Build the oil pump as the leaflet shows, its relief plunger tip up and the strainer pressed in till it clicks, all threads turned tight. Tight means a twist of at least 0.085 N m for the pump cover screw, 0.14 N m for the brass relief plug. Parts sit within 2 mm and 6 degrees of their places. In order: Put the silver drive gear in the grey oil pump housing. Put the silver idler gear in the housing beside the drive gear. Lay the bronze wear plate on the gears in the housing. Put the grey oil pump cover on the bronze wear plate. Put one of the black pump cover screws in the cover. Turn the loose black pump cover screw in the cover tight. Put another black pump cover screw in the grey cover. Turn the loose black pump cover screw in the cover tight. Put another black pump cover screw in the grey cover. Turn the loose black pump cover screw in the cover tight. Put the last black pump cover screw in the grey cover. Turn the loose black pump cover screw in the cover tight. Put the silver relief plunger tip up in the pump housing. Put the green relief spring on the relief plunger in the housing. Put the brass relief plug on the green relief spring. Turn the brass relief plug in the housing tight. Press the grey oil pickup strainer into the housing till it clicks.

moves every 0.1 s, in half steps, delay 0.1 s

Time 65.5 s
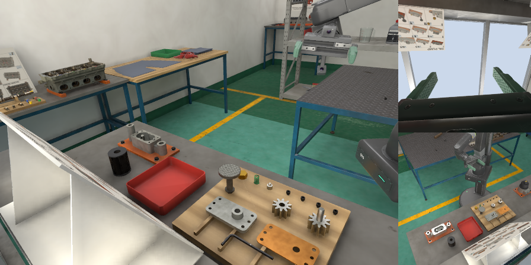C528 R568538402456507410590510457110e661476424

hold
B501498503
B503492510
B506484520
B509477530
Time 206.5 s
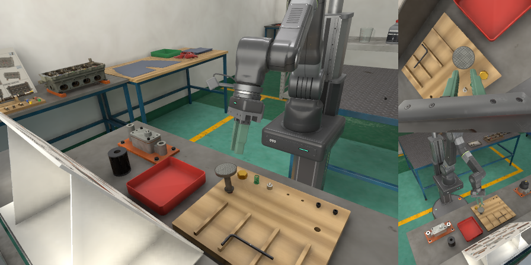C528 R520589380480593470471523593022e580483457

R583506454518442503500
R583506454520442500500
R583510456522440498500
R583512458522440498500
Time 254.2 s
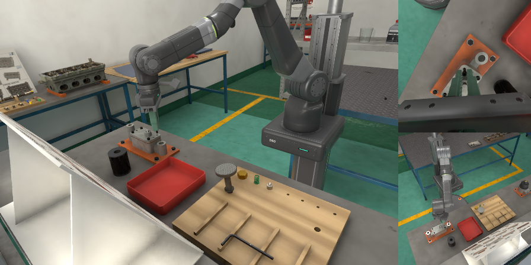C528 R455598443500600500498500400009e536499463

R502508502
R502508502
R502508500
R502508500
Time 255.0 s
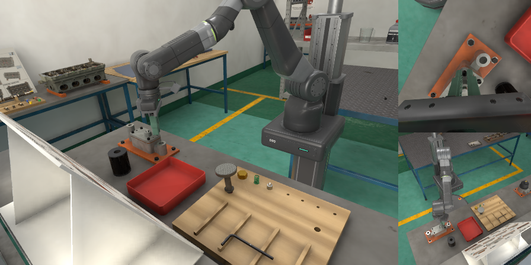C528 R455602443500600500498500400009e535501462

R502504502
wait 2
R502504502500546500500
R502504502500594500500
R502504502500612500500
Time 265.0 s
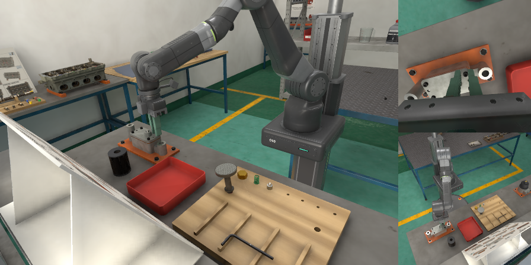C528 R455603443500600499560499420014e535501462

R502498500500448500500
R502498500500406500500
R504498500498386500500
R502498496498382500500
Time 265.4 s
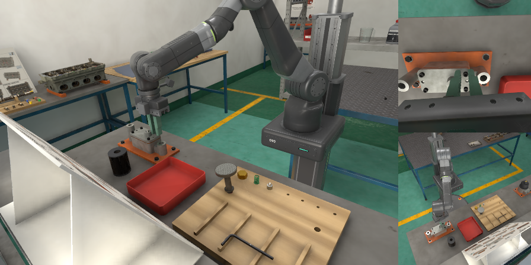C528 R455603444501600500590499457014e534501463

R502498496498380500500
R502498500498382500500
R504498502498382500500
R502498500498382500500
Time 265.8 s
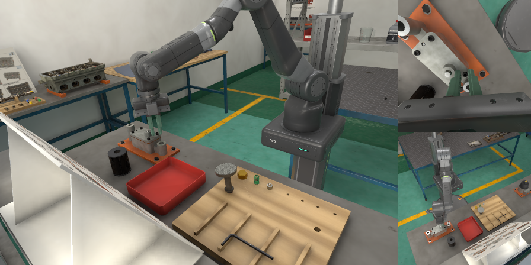C528 R455603443501600500590499544013e534501462

R502498500500382500500
R502498502500382500500
R504498500500382500500
R502498500498382500500
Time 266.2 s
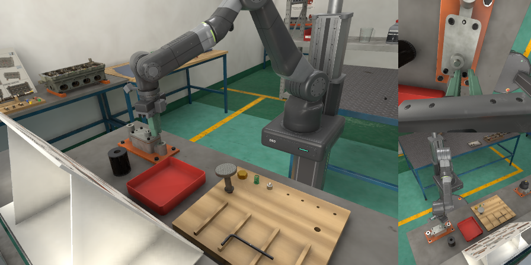C528 R455603443501600501522499598013e534501462

R502498500498382500500
R502498502500382500500
R504498500500382500500
R504498500500382500500
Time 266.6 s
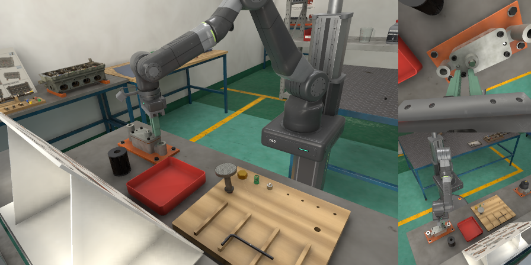C528 R455603443500600501437500578013e535501462

R502498500498382500500
R502498500498382500500
R502498500500382500500
R502498500500382500500
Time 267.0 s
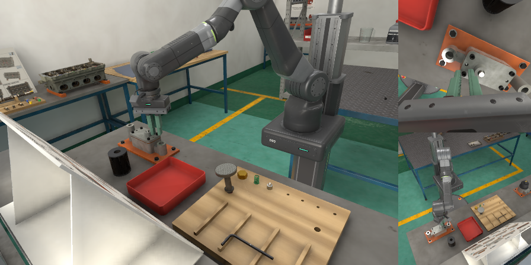C528 R455603443500600500400500500013e535501462

R502498500498382500500
R502498500498382500500
R502498500500382502500
R502498500500380500500
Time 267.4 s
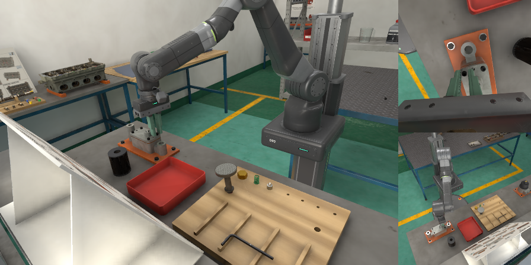C528 R455603443500600500438500422013e535501462

R504498500498380500500
R502498502498390500487
R502496502500432500500
hold
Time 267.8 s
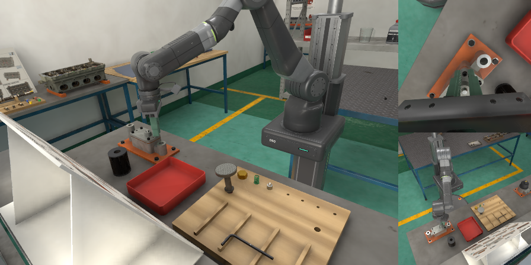C528 R455603443500600500516500401013e535501462

hold
hold
R504498502498500500500
hold
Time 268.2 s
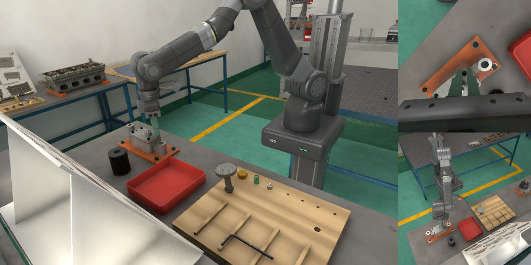C528 R455603443500600500519500402009e535501462

hold
R502498502502550500500
R502498502502600500500
R502498502502616500500
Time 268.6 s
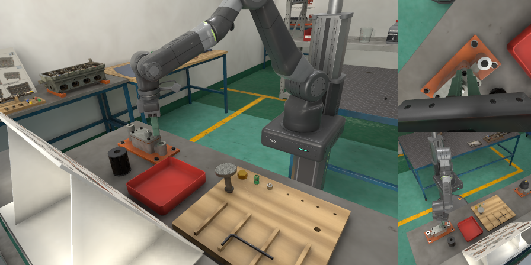C528 R455603443500600499494499400009e535501462

R502498502502618500500
R502500502502618502500
R502500502502618502500
R502500500500618500500
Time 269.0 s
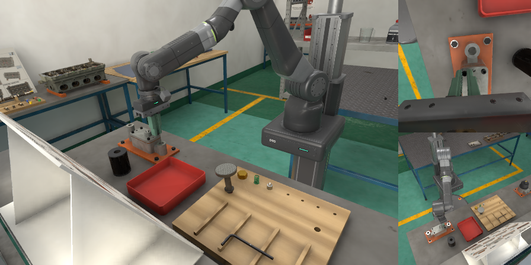C528 R455603443499600500419500442009e535501462

R502500500500618500500
R502500500502618500500
R500500500502618500500
R500500500500618502500
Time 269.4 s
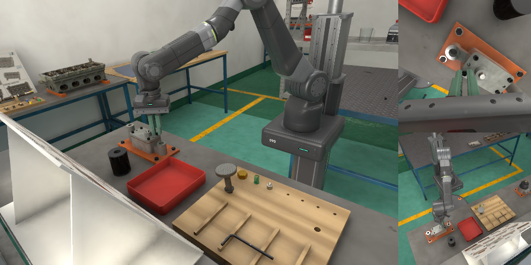C528 R455603443500600501404500528009e535501462

R500500500500618502500
R500500500500618502500
R500500500500618502500
R498500502500618502500
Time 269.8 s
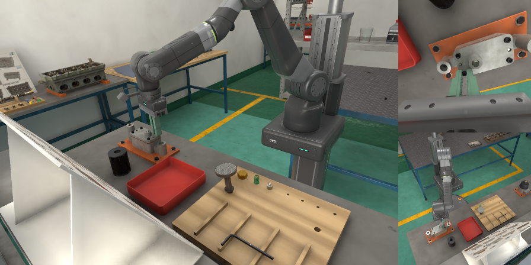C528 R456603443501600500461500592009e535501462

R498500502502618500500
R498500502502618500500
R498500502502618502500
R500500502500618504500
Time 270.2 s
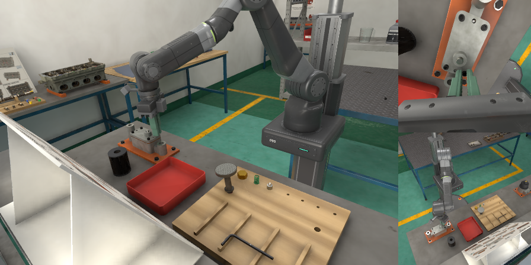C528 R456603443502600500538499593009e534501462

R500500502500618502500
R500500504502618502500
R500500504502620500500
R500500504502618500500
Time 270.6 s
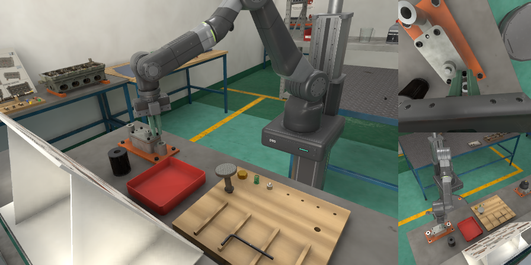C528 R455603442501600500598499517009e534501462

R500500504502618502500
R500500504502618502500
R502500504502610500510
R502500504502568500504
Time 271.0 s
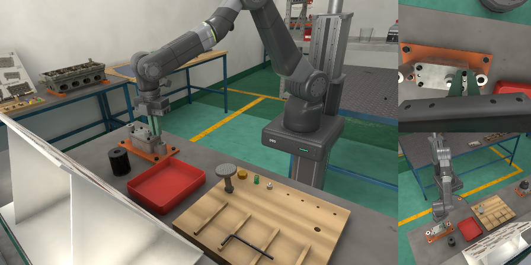C528 R455603442500600499576499435009e535501462

R502500504502524500500
hold
R502498502500492502500
R502498500500450502500
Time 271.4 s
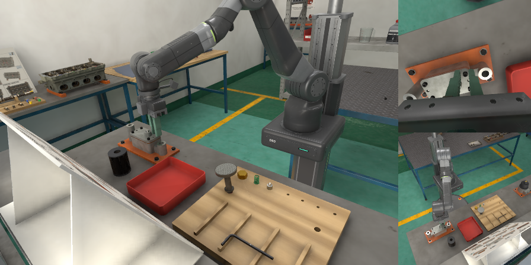C528 R455603443501600500560499420013e534501462

R502498500500404500500
R502498500500384500500
R502498500498382500500
R504498502498382500500
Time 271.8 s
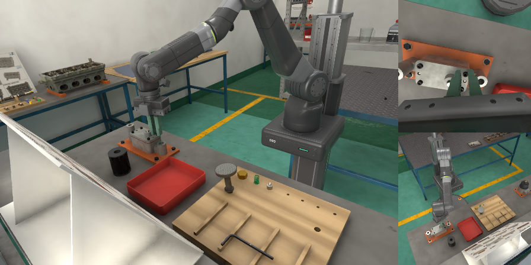C528 R455603443500600500598500479013e534501462

R504498502500382500500
R502498500500382500500
R502498500500382500500
R502498500500382500500
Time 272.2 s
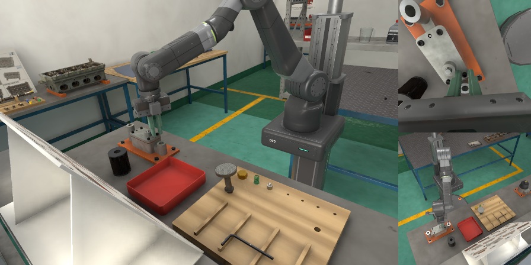C528 R455603443500600500578500563013e534501462

R502498500500382500500
R502498500500382498500
R504498500500382498500
R504498500498382500500
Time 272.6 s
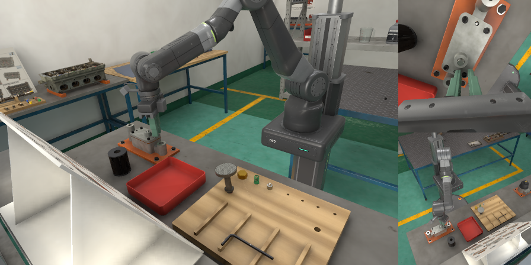C528 R455603443501600501499499600013e534501462

R502498502498382500500
R502498502500382500500
R502498500500382500500
R502498500500382500500
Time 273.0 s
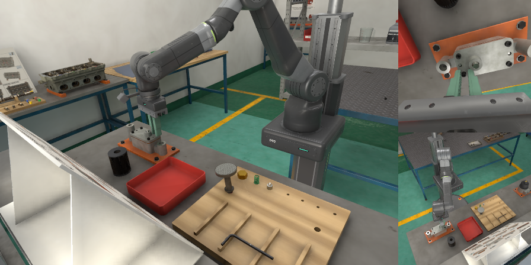C528 R455603443500600501421500562013e535501462

R502498500498382500500
R502498500498382500500
R502498502500382500500
R504498500500382502500
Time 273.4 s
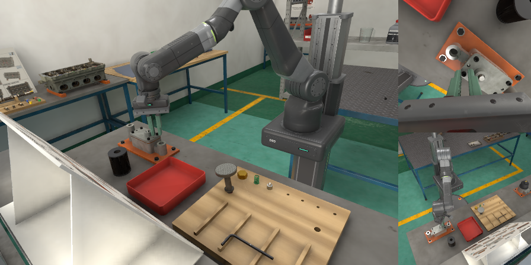C528 R455603443500600500403500477013e534501462

R502498498498382500500
R502498498498382500500
R502500502498382500500
R504498502500382500500
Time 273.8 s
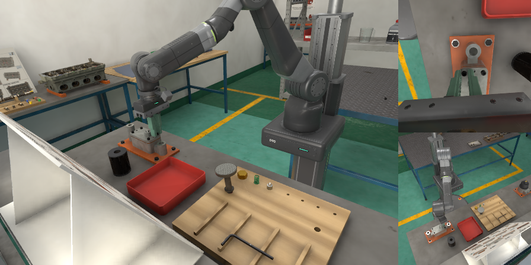C528 R455603443500600500457500410013e535501462

R502498500500390500487
R502498500498432500500
R502498502498476500500
hold
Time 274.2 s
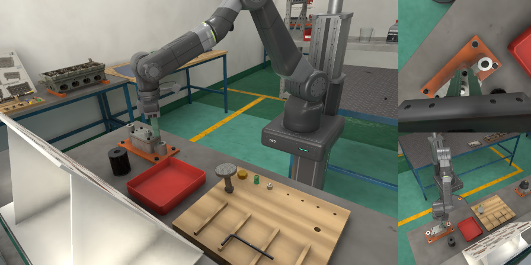C528 R455603443500600499519499402013e534501462

hold
hold
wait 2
R502498502502550502500
R502498502502600502500
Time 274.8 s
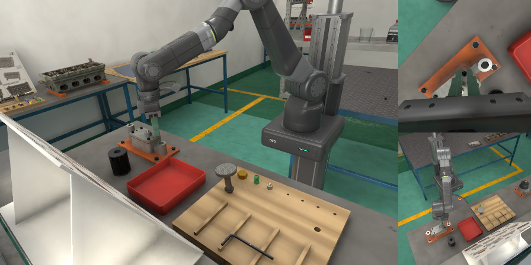C528 R455603443500600499505499400009e535501462

R502498502502618500500
R502498502502618500500
R502498502502618500500
R502496502500618500500
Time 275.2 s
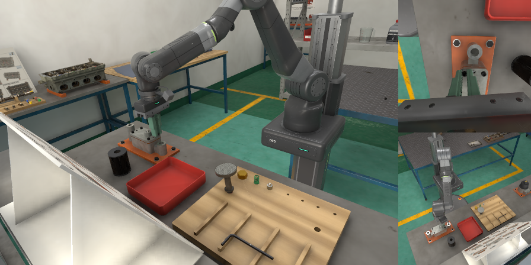C528 R455603443500600500433500425009e535501462

R502496502500618500500
R502496500502618500500
R502496500502618500500
R500496500502618502500
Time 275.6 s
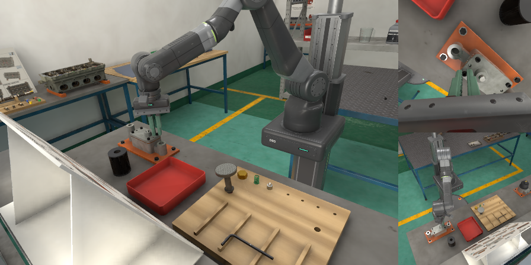C528 R455603443500600500401500517009e535501462

R500496500500618502500
R500496500500618502500
R500496500500620502500
R500496500502620500500
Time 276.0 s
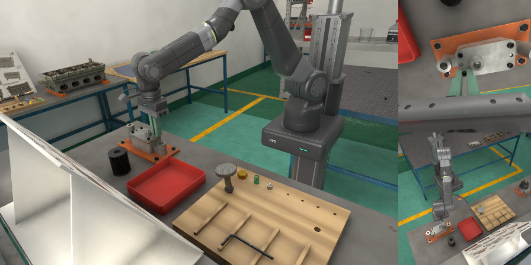C528 R456603443500600500452500588009e535501462

R500496502502618500500
R498496502500618502500
R498496502500618502500
R498496502502618502500
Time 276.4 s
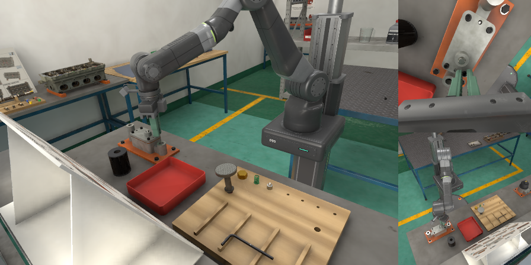C528 R456604443501600500528500596009e534501462

R500496502502618502500
R500496502502618502500
R500496504502618502500
R500496504502618502500
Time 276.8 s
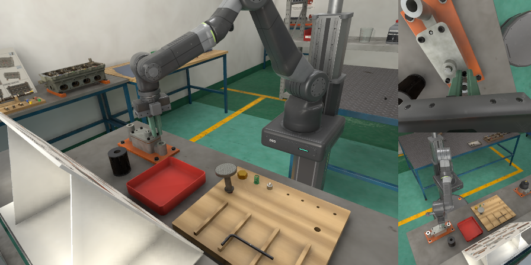C528 R455604442501600500592499538009e534501462

R500496504502620502500
R500496504502620500500
R500496504502618500500
R502496504502610502510
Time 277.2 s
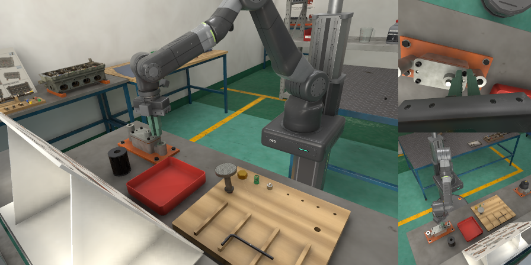C528 R455604442501600499587499451009e534501462

R502496504502568502504
R502496504502524500500
hold
R502498500
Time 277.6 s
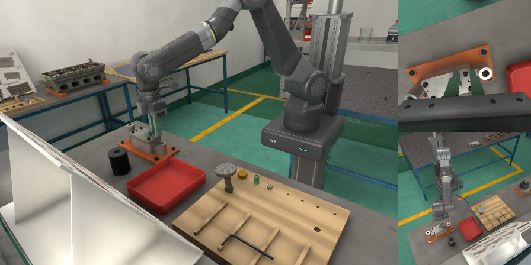C528 R455603443500600500560499420019e534501462

hold
R502498500500492500500
R502498500498450500500
R504498500498406500500
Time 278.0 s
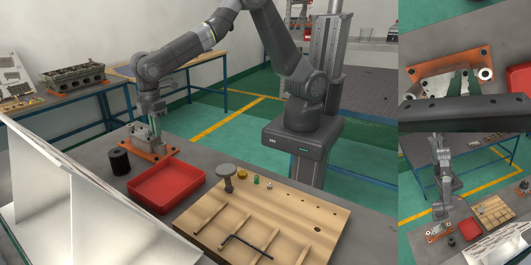C528 R455603443501600500565499424013e534501462

R504498502500388500500
R502498498500384502500
R502498500498384500500
R502498502498384500500
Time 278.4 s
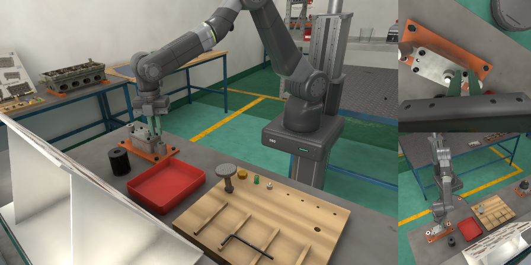C528 R455603443500600500600500499013e534501462

R502498502500384500500
R504498500500384500500
R504498498500384500500
R502498500500384500500
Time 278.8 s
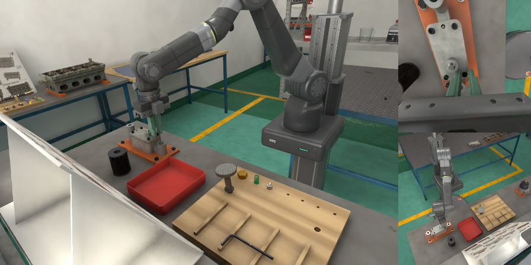C528 R455603443500600500556499583013e535501462

R502498502498384500500
R502498502498386498500
R502498500500386500500
R502498500500384500500
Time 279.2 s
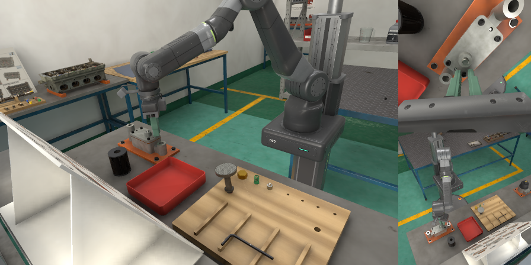C528 R455603443500600500473500596013e534501462

R504498500500384500500
R502498500500384500500
R502498500500384500500
R502498500498392500487
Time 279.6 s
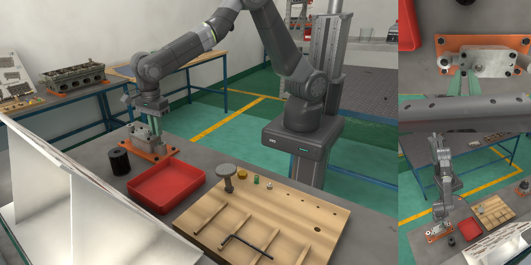C528 R455603443500600501413500550013e535501462

R502498502498432500500
hold
R500498500
hold
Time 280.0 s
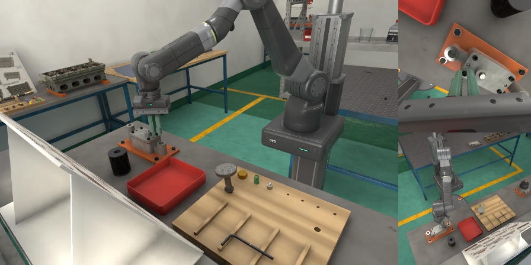C528 R455603443500600500401500511009e535501462

hold
R500498500502546502500
R500498500502590502500
R500498502500606502500
R500498502500608502500
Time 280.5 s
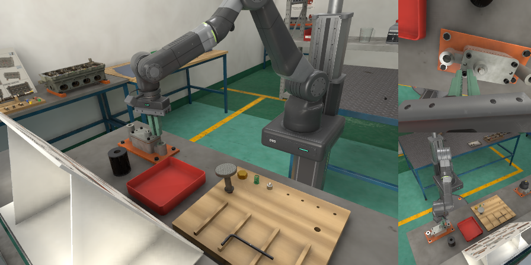C528 R455603443500600501419500559009e535501462

R500498502500608502500
R500498502502608502500
R500498502502610500500
R500498502500610500500
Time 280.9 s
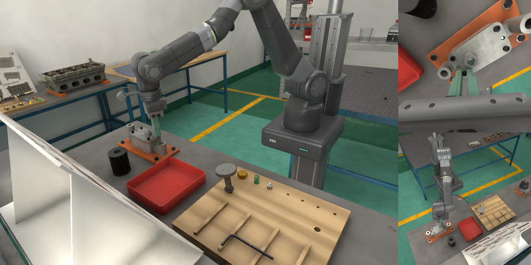C528 R456603443501600501487500599009e534501462

R500498502500608502500
R500498502502608502500
R500496502502608502500
R500496502502608502500
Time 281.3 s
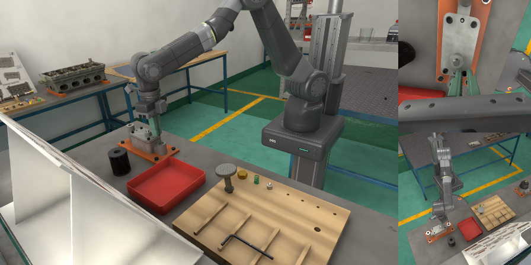C528 R455603443501600500562499578009e534501462

R500496502500610502500
R500496504500610500500
R500496504502608500500
R500496502502608500500
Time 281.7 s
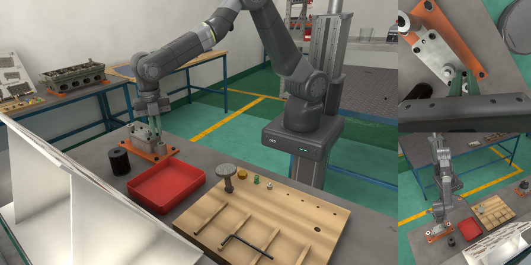C528 R455603443501600499598499519009e534501462

R500496502502608502500
R500498502502600502500
R500498502500564502500
R500498502500524502500
